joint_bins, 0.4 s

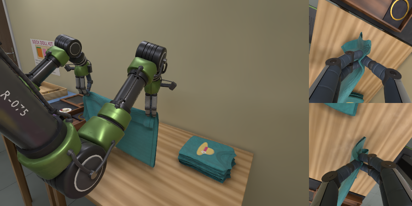R joints -1 19 109 17 -87 160, 630 -181 260, 4 3 -100, -90 -44 -5, 0, tips 0 -7 145, 12 5 147, -12 4 147. L joints -6 20 108 -16 -86 -161, 640 190 262, 5 2 -100, 95 30 6, 0, tips 0 9 145, 12 -3 147, -12 -4 146. Torso joints 687. Base. Camera 90 -502 557, 80 46 -38, 51 -86 3

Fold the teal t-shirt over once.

127 139 96 123 147 127 0 128 128 128 128 128 128 128 128 128 131 139 95 133 147 127 0 128 128 128 128 128 128 128 128 128 128 128 128 128
